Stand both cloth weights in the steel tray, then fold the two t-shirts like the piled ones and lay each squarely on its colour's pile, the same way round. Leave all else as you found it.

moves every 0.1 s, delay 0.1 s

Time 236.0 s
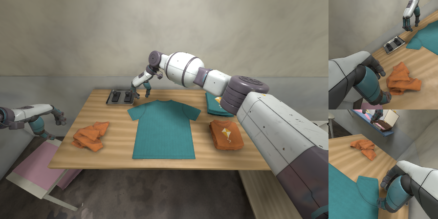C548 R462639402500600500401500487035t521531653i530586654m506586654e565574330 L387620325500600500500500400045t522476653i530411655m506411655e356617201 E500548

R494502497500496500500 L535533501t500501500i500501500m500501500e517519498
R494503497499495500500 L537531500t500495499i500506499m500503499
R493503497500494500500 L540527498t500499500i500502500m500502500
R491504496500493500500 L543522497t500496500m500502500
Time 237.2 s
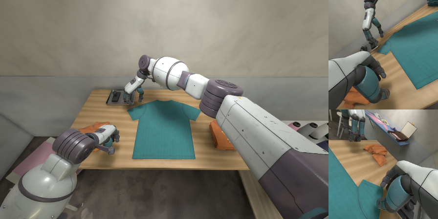C548 R450647397500600500409500458036t521530653i530586655m506587655e545578329 L442648321499600500500500400034t521470653i530415655m506415654e382642209 E500548

R491515496500493500500e478500498 L541514498
R492514497500494500500 L536512499
R494512498500496499500 L528510499
R495510498500497499500 L520507500
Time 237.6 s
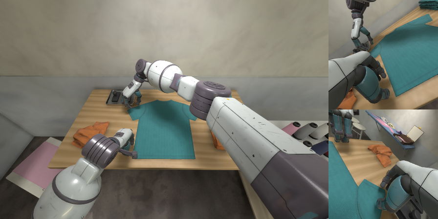C548 R447653395499600500413499450036t521530653i530586655m506587655e538578328 L457653320499600500500500400034t521470653i530415655m506415654e392647211 E500548

R497504499501498500500 L510503500
R499502499
R501500500500500500500
L500500500
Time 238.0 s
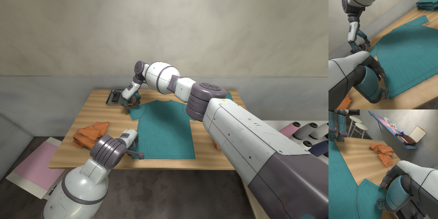C548 R446655395500600500414500449036t521530653i530586655m506587655e534579327 L460655320500600500500500400034t521470653i530415655m506415654e396649212 E500548

hold
R499501500
R499503500 L500503500
R499505499 L500506501
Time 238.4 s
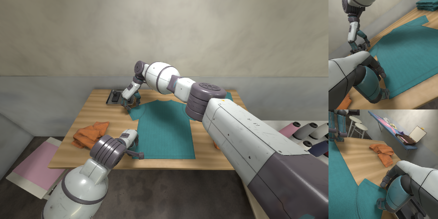C548 R446655395500600500414500449036t521530653i530586655m506587655e534579327 L461655320500600500500500400034t521470653i530415655m506415654e396649212 E500548

R499508499 L500508501
R499511499 L501510502
R498512499 L501511502
R497511499 L500511502
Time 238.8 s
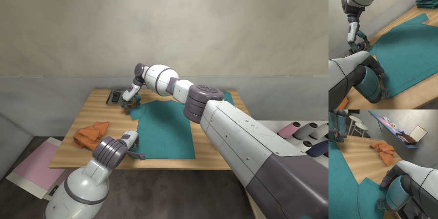C548 R446659394500600500414500449036t521530653i530586655m506587655e532581326 L461659321500600500500500400034t521470653i530415655m506415654e396649210 E500548

R498507499 L500508501
R499505500 L500506501
R500502500
hold
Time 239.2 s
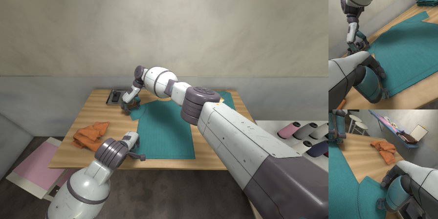C548 R445662394500600500414500449036t521530653i530586655m506587655e530582326 L461662322500600500500500400034t521470653i530415655m506415654e396649209 E500548

hold
hold
R500501500
R500502500 L500501500
R500503500 L500503500
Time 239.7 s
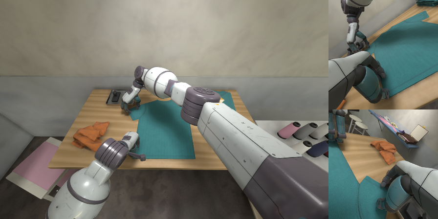C548 R445662394500600500414500449036t521530653i530586655m506587655e530582326 L461662322500600500500500400034t521470653i530415655m506415654e396649209 E500548

R500503500 L500503500
R500503500 L500503500
R500503500 L500503500
R500503500 L500503499
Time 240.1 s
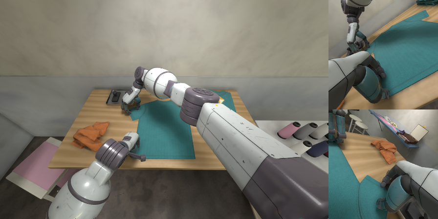C548 R445663394500600500414500449036t521530653i530586655m506587655e529583325 L461663322500600500500500400034t521470653i530415655m506415654e396649209 E500548

R500503500 L500503499
R500504500 L500503500
hold
hold
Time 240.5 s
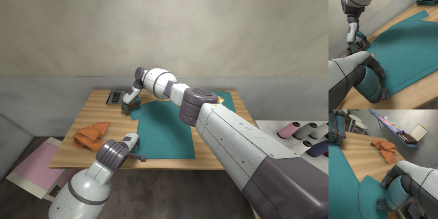C548 R445664394500600500414500449036t521530653i530586655m506586654e528583325 L461664322500600500500500400034t521469653i530415655m506415654e396649208 E500548

Lt500500501
R500503500
Rt500499501
Li501500500
Rm501500500
Rt500502500i500498500m500498500 Lt500497500i500503500m500502500
R501503501t500506500i500495500m500495500 L500503502t500494500i500505500m500504500
R502503502i500495500 L500503503i500505500m500504500
R503504502t500506500i500494500m500495500 L500503504t500494500i500506500m500505501
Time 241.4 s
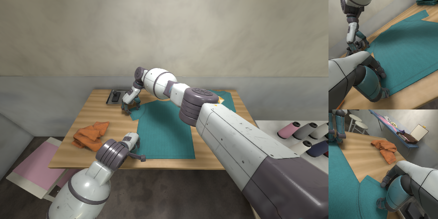C548 R445663395500600500414500449030t521533654i530583655m506583654e528583325 L461664322500600500500500400029t521466654i530418655m506417654e397649209 E500548

R503503502t500506500i500494500m500495500 Lt500494499i500506499m500505500
Rt500506500i500494500m500495500 L499503503t500494500i500506500m500505500
R502504502t500506500i500494500m500495500 L499503504t500494500i500506500m500506500
R503504502t500506499i500494500m500495500 Lt500495500m500505500
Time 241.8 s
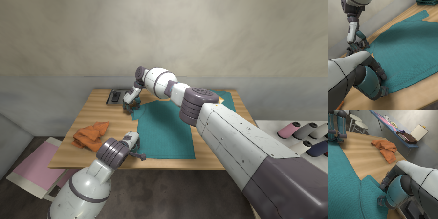C548 R446663395500600500414500449017t521539654i530576655m506577654e528582325 L461664323500600500500500400017t521461654i530424655m506423655e397650210 E500548

R503503502t500507499i500494500m500495500 L500503503t501494500i500506500m500505500
R503503501i500494500m500495500 L500503504t501493500i500506500m500506500
R503504502t500505500i500493500m500495500 L500503504t501493500i500506500m500505500
R503504502t500504500i500493499m500495500 L499503503t500493499i500507499m500506499
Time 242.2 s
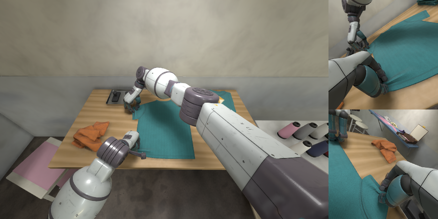C548 R447663396500600500414500449006t522544653i530571655m506572655e529582326 L461663324500600500500500400007t521456654i530429655m506429655e397650211 E500548

R503504502t500505500i500497499m500495500 L499503503t500492499i500507499m500506499
R504504502t500506500m500495500 L500503504t500492499i500507499m500505500
Rt500506500m500494500 L500503504t500497499i499507499m500505500
R502504502t500506499i500499499m500494499 Lt501490497i499507498m500501499
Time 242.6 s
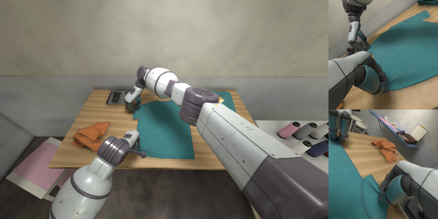C548 R448663396499600500414500449000t522549654i530569655m506566655e529582326 L461663325500600500500500400000t521452655i531434656m506436655e397650212 E500548

Rt500508497i500493498m500497498 Lt502478493i499514495m500505497
Rt501519493i500485495m501494496 Lt504467488i499519492m501508496
R501504500t503529488i499479492m501491495 Lt504465486i499521491m501508496
Rt503531487i499478491m501490495 Lt505466486
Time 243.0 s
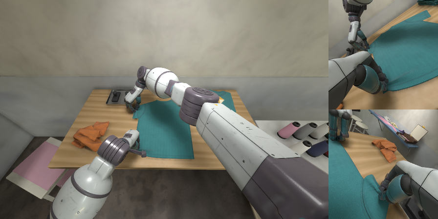C548 R448663397499600500414500449000t522550654i530568655m506564655e529582326 L461663326500600500500500400000t520452655i530436655m506439653e397650212 E500548

Lt505465486m500507496
Li503521491
Ri495482492
hold
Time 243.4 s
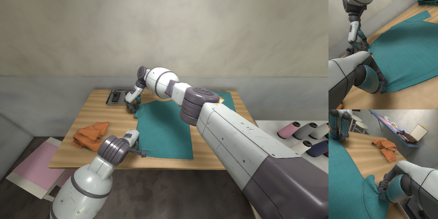C548 R448663397500600500414500449000t522551654i535564655m506564655e529582326 L461664326500600500500500400000t515450654i528440654m506440653e397650212 E500548

Lm501507497
hold
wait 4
R501500500 L500500500
R501496500 L500497500
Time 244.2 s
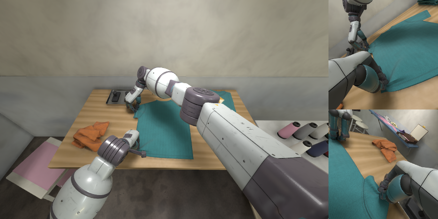C548 R449663396500600500414500449000t521551654i532565655m506564655e530582326 L461664326500600500500500400000t516448653i530440654m505438654e397650212 E500548

R502492501 L501494500
R503488500 L502491499
R503486499 L503491498
R504486499500501501500e516493505 L503491498500500501500
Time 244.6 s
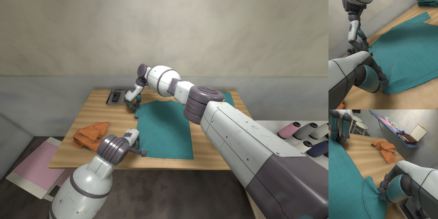C548 R449659396500600500414500449000t521551654i532565655m506564655e533582326 L461661325500600500500500400000t516448653i530440654m505438654e398650213 E500548

R505487500500503501500e521494505 L503492498500500503500
R507487500499504502500 L505492499500500505500
R508489499499505502500 L506494498499500506500
R508488500500505502500 L506494499499500506500
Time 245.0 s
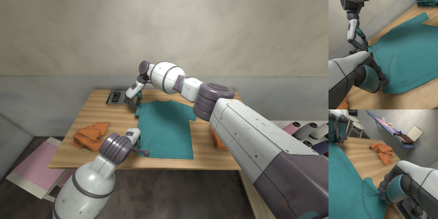C548 R452653396498600500411498454000t521551654i532565655m506564655e544580328 L463657324494600500500500400000t516448653i530440654m505438654e400651217 E500548

R508490500500504502500 L505495499500501505500
R508493499499503502500 L505496499500501504500
R506495499499503502500 L503498499499500503500
R504496500 L503499499499500502500
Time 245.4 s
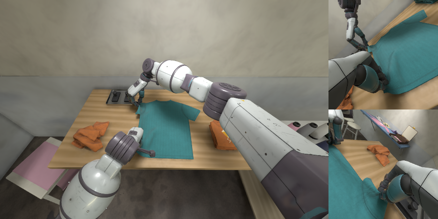C548 R455649396496600500409496458000t521551654i532565655m506564655e551580329 L465655324488599500500500400000t516448653i530440654m505438654e402652221 E500548

hold
hold
L500500500
hold
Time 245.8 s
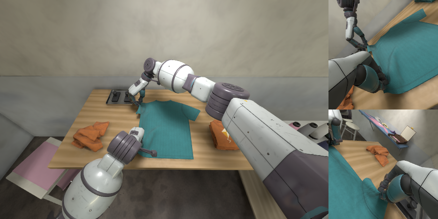C548 R456648396495600500409495459000t521551654i532565655m506564655e553580329 L465655324486599499500499400000t516448653i530440654m505438654e403652222 E500548

hold
L500500500
hold
R501500500 L500500500500500501500
R505497500500500502500 L503498500500500503500
R509494500500500504500 L506496500500500506500
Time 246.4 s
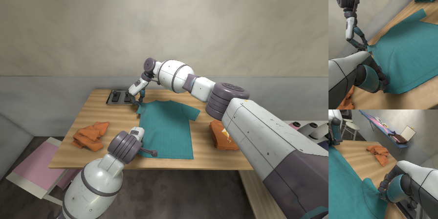C548 R457648396494600500409494459000t521551654i532565655m506564655e555580329 L466654324485599500500500400000t516448653i530440654m505438654e404652223 E500548

R514492501500499506500 L510495500500500509500
R517491500500498507500 L513494500500500510500
R518491501500498507500e524502497 L513495500500500511500
R517493500500499507500e522503497 L512496501500500512500
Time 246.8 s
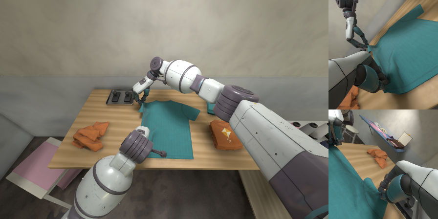C548 R462645396486599500411487457000t521551654i532565655m506564655e561582328 L469652324473596500500500400000t516448653i530440654m505438654e407653229 E500548

R516496500500499507500 L512498500500500512500
R516498500500499507500 L512500500500500511500e521503512
R516500500500499506500 L512502500499500511500e528507503
R516500500500499506500 L512501500500500511500e531508500
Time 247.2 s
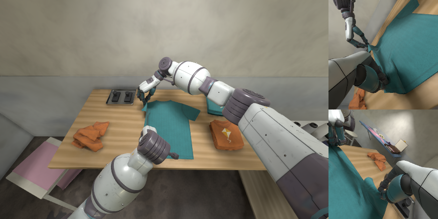C548 R469643396476597500413478456000t521551654i532565655m506564655e570584326 L473652324457590500500500400000t516448653i530440654m505438654e414654237 E500548

R516500500500500506500 L512500500500500512500e530507498
R516502499500500506500 L512502500500500512500e530507497
R515499501500499506500 L512501500500500511500e527505498
R516501500500499506500 L512502499500501511500e521503501
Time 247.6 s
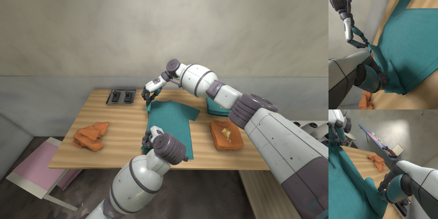C548 R476643396466594500416470455000t521551654i532565655m506564655e578589322 L478652324440580500500500400000t516448653i530440654m505438654e430658237 E500548

R517501500500499507500 L512502500500501511500e520502500
R519503500500500508500 L512503500500500511500e524503495
R519506499500500508500 L512504500500500511500e526504491
R520509499500499508500 L512506499500500511500e524504489
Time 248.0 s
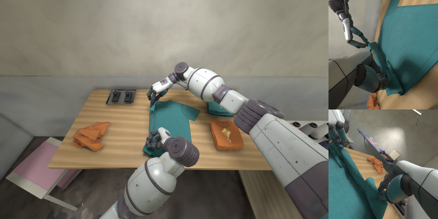C548 R483644396456590500420461455000t521551654i532565655m506564655e584593319 L483652324428569500500499400000t516447653i530442653m505437654e440659235 E500548

R519510500501499507500 L511507499500500510500i499515493e520502491
R517512500500499507500 L510507500501500509500e516501494
R517512500500499507500 L509507501501500509500t505501500i500494501m500498500e513501495
R517514499500500507500 L509508500500501508500e513501494
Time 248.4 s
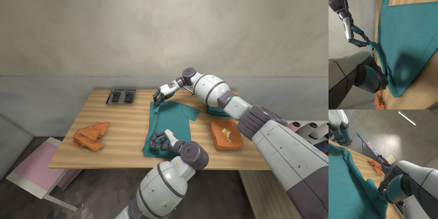C548 R491648396446584499426452453000t521551654i532565655m506564655e587598315 L487655324419558500500500400000t516448653i529441653m505437654e448659232 E500548

R516514500500500507500 L509508500500501507500i501495501e512500493
R515515500500500506500 L509508499500500506500t506489497i500503499m501503499e512500492
R512514500500500504500 L507508499500500505500t504487496i500507498m501504499e512501492
R510512500500500503500 L505507500500500504500t503493498i500504499m500502500e510501492
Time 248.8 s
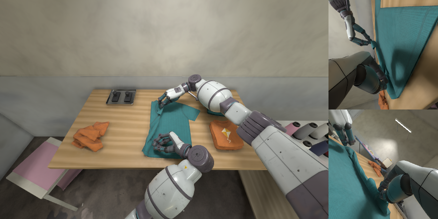C548 R497654396439579500430446453000t521551654i532565655m506564655e587602313 L490658324414550500500500400000t519448653i530437654m506436654e454660229 E500548

R507511500500500503500 L503505500500500503500t502500499i500499500m500501500e506500495
R505507500 L502504500500501502500m499500500
R502504500500500501500 Li500499500m501500500
Lt502497499i500501500m500501500
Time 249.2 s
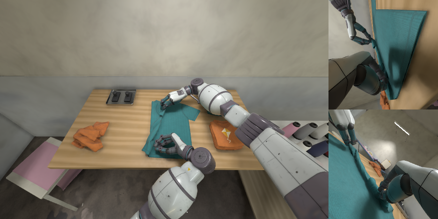C548 R499657396436577500432443453000t521551654i532565655m506564655e586604312 L491660324412547500499500400000t519450653i530436655m505436654e455660228 E500548

Lt502496499
hold
Li500501499
hold
hold
